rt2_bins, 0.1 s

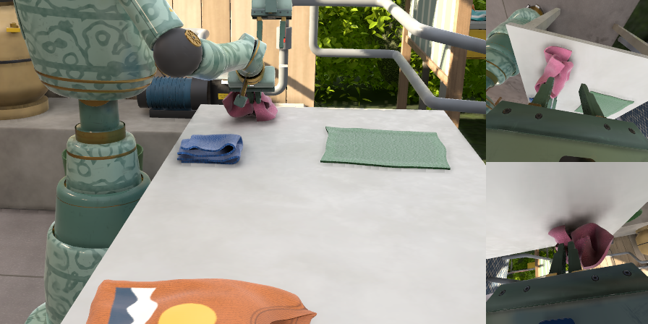R 396 -9 874, 17 72 -68, -98 22 -2, 6. L 463 182 982, -7 -33 -94, 98 -22 0, 49. Base. Camera 189 -1631 1269, 10 94 -33, 99 -11 0

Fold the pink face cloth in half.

0 128 126 137 122 129 128 241 128 128 128 128 128 128 141 128 128 128
